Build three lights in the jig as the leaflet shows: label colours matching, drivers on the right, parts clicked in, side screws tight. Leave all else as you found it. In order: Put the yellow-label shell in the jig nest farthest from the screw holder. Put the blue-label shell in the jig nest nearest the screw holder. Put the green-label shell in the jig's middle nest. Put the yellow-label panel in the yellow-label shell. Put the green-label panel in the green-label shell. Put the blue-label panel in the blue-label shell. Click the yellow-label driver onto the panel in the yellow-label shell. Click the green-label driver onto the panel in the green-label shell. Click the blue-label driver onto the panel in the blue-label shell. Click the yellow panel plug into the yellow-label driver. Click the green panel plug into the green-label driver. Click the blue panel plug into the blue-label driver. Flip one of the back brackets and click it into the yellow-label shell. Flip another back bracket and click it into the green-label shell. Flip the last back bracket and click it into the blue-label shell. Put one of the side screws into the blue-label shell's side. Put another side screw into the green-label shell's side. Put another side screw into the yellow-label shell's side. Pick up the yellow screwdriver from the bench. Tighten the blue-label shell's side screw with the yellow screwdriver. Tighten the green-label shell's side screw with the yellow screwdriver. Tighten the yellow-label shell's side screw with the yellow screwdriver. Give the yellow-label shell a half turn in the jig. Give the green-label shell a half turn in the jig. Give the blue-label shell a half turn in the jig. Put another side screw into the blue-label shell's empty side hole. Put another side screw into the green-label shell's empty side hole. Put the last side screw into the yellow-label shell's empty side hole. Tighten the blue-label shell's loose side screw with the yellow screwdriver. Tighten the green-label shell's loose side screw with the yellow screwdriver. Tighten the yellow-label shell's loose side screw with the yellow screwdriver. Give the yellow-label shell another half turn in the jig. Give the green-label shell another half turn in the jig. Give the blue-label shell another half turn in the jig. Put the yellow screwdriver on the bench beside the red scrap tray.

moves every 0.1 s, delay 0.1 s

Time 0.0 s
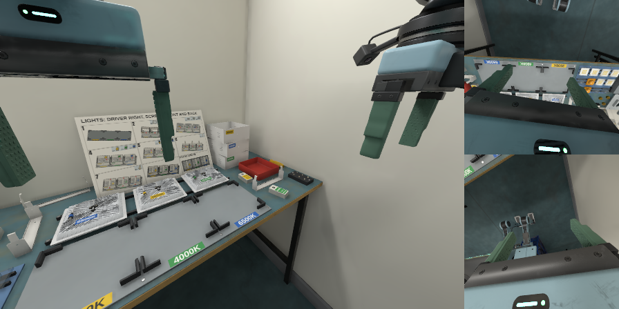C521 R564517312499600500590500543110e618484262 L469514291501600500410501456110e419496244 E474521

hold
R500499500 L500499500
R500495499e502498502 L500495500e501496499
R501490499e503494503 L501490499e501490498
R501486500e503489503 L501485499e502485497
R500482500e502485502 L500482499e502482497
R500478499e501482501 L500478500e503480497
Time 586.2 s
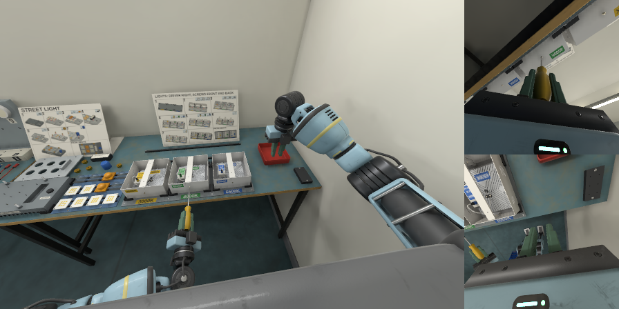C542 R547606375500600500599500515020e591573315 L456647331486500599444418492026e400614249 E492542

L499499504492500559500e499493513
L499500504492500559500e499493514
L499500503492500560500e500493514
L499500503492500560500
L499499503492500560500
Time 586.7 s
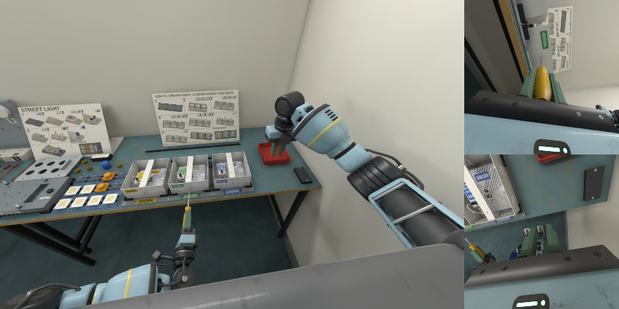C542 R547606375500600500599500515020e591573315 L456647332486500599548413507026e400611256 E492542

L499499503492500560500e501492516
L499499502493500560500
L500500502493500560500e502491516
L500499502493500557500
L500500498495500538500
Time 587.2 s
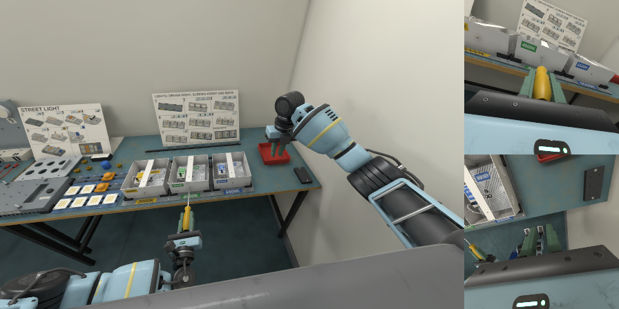C542 R547606375500600500599500515020e591573315 L456647332486499599599502514027e400607262 E492542

L500500493498500515500
L501502487
L502502484
L502501489
hold
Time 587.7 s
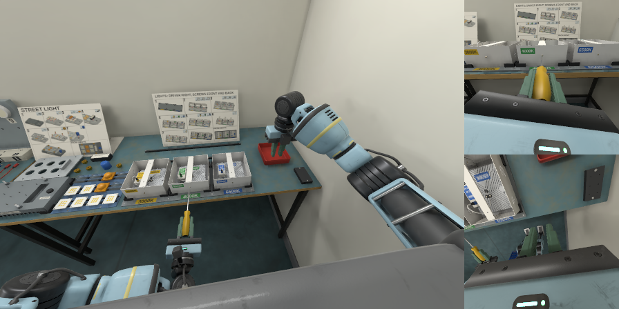C542 R547606375500600500599500515020e591573315 L456647326486500599596525514026e400607263 E492542

hold
hold
L494500494
L486500487e488495495
L474500484
L463499485
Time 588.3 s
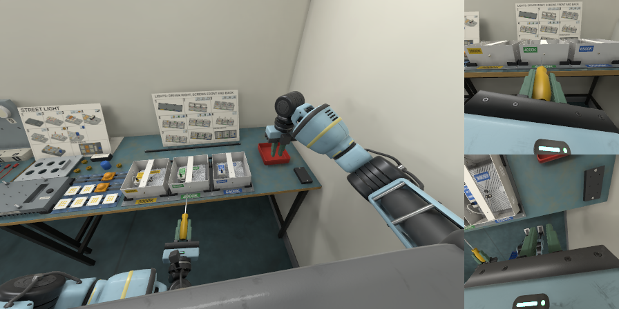C542 R547606375500600500599500515020e591573315 L454647323486500599596525514026e397606261 E492542

L454500487
L449500489e467479484
L447500493e469476485
L447499497e472476484
L450499500500499501500e477477485
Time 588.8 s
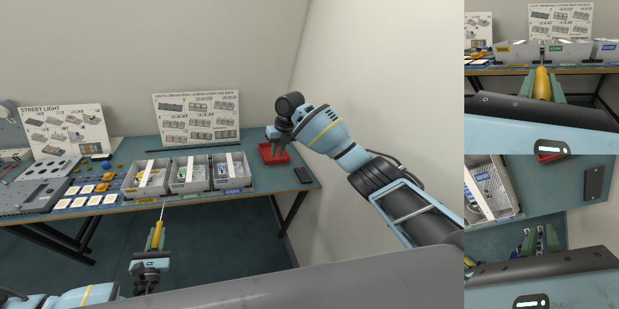C542 R548606375500600500599500515020e591573315 L429647316486500599596525513026e381596252 E492542

L457500503e482481488
L468499508e488486493
L478500509e493491498
L489499506
hold
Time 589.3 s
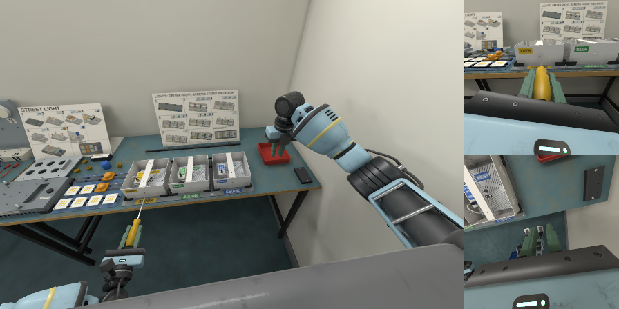C542 R547606375500600500599500515020e591573315 L409647319486500599596526514026e372587247 E492542

L500500500
L500500500
hold
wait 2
L500500498503500476500
L500500497507500451500
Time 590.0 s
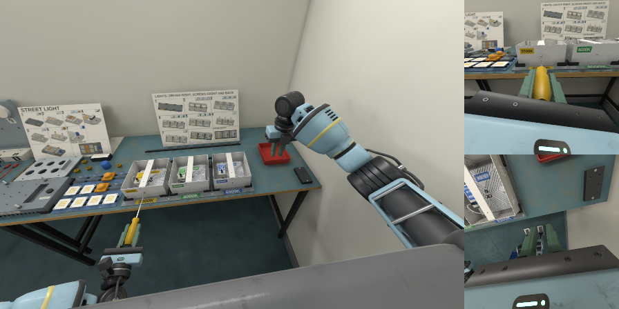C542 R547606375500600500599500515020e591573315 L408647319485500599597522514026e372587247 E492542

L499500497508500442500e499502493
L500500499508501442500
L500500500508500441500
L500500500508500441500e500502494
L500499500508500441500
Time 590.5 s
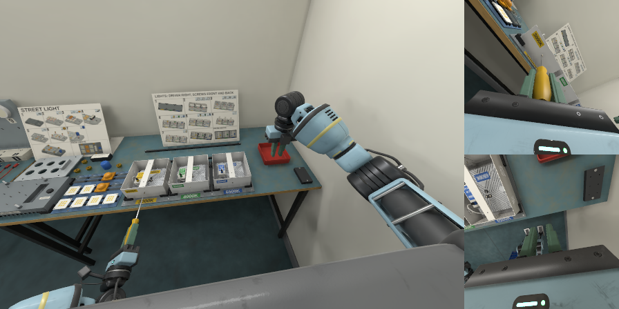C542 R547606375500600500599500515020e591573315 L408647318485500599563423510026e371588243 E492542

L500500500508500441500
L500501499508500441500e499502495
L500500500508500441500
L500499501508500441500
L500499500508500441500e499501496
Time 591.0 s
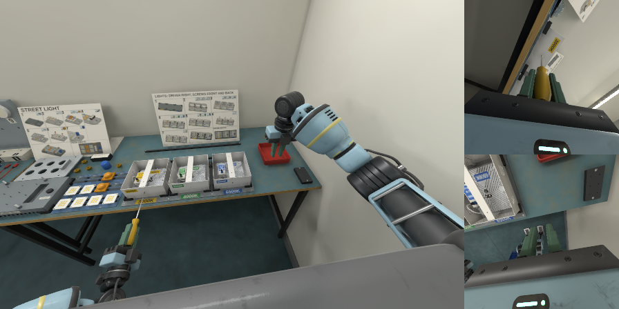C542 R547606375500600500599500515020e591573315 L408647318485500599450414493026e371590239 E492542

L500500499508501442500
L500500500508501441500
L500500500508500441500e501501496
L500500500507500443500
L500500501507500451500
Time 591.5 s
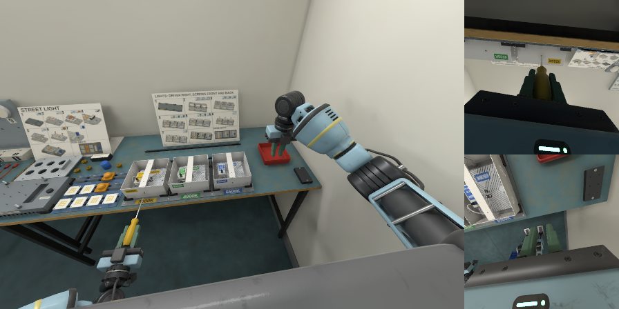C542 R547606375500600500599500515020e591573315 L408647319486500599401506486026e371590237 E492542

L500501499505500462500
L501499500504500474500
L500499500502500484500e499499502
L500500500501500493500
L500500500500500498500
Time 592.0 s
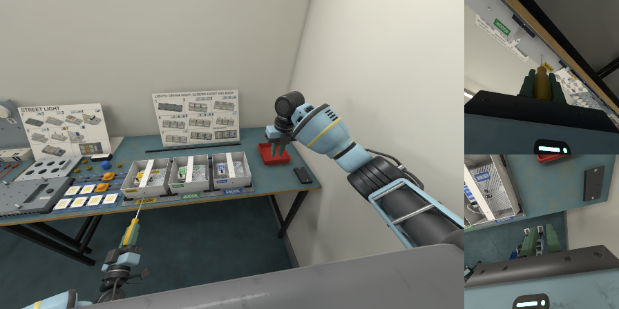C542 R547606375500600500599500515020e591573315 L408647318486500599414549488026e371591236 E492542

hold
hold
hold
L499499506
L498499510
L498499510
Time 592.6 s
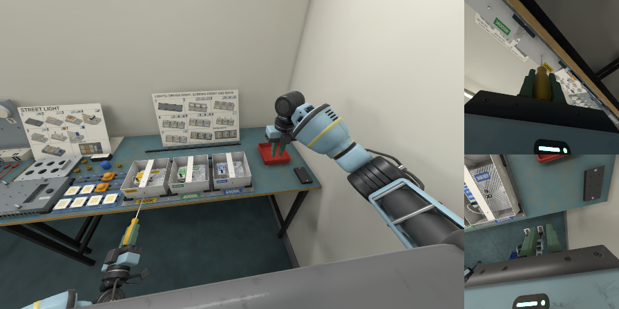C542 R547606375500600500599500515020e591573315 L408647319486501599414549488026e371590236 E492542

L499500507
L499499506
L499500506
L500500504
hold
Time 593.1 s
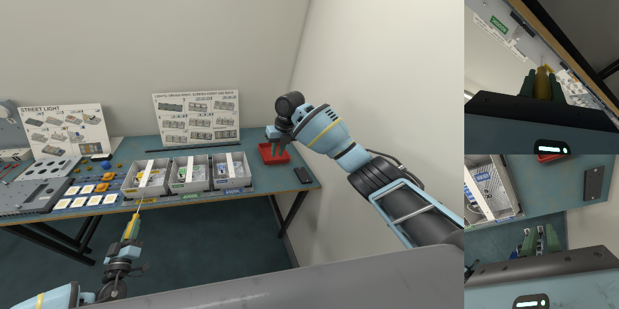C542 R547606375500600500599500515020e591573315 L407646323486500599414549488026e372591238 E492542

L500500502500500500500
hold
L500500501
L500500498
L501500496
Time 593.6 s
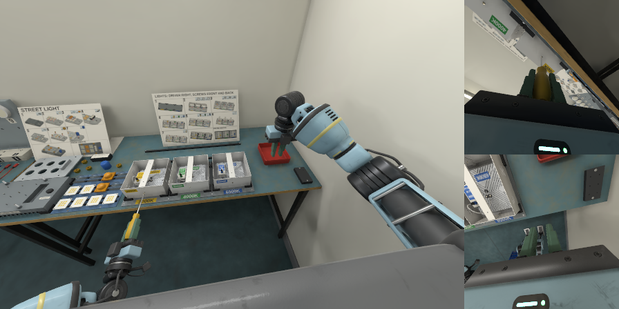C542 R547606375500600500599500515020e591573315 L407646323486500599414549487026e372591237 E492542

L500500497
L500499501
L499499505
L499500507
hold
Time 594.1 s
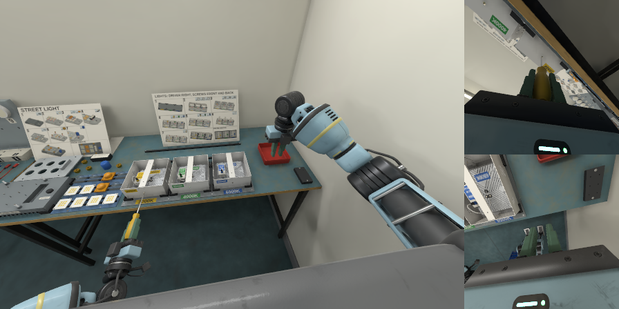C542 R547606375500600500599500515020e591573315 L407646323486500599414549488026e372591238 E492542

hold
hold
L500500504497500524500
L500500505493500549500e500497507
L500499505492500558500e499495509
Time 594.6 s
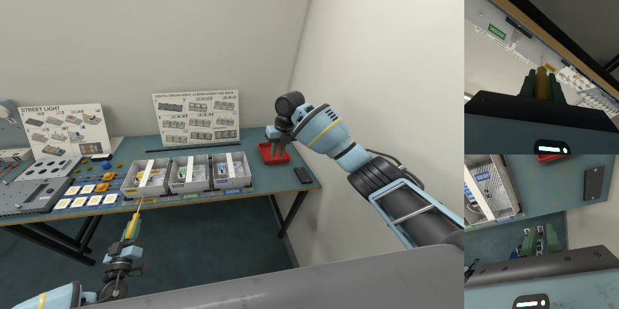C542 R547606375500600500599500515020e591573315 L407647323486500599405527486026e372591238 E492542

L500499505491500559500e499495508
L500500505492500559500e500497507
L500500505492501559500e500497507
L500500505491501559500e500496507
L501500505491500559500e500496508
